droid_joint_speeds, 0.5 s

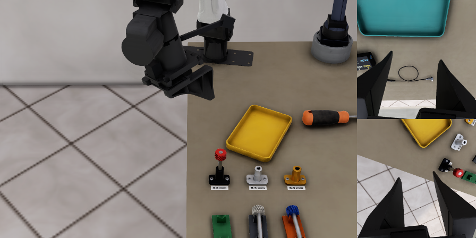R joints -11 19 82 79 74 33, 388 -289 139, 6 28 -96, 68 70 24, 52. L joints 1 28 72 83 90 -2, 399 298 111, -6 1 -100, 5 100 0, 75. Camera 1154 -185 744, -74 -15 -66, -18 98 -2

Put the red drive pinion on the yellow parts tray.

[-0.14, 0.23, -0.04, -0.20, -0.33, 0.48, 0.31, 0.00, 0.00, 0.00, 0.00, 0.00, 0.00, 0.00]
